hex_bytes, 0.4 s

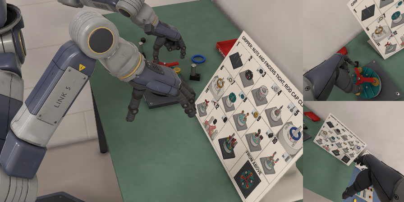R 4 538 619, 0 100 0, 96 0 28, 96, tips 15 -12 123, 21 106 124, 4 106 125, -13 107 122, -28 104 102. L 44 736 1111, 2 100 0, -96 2 -28, 49, tips 15 -2 124, 15 -91 126, 7 -43 74, -10 -40 66, -21 -39 60. Base. Camera 865, -1 64 77, 100 2 0

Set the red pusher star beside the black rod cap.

8008008008008008000008008008008008008008008008008008008008008008007FE80E8337F48077E27D3800800800800800800800800800800800800800800800800800800
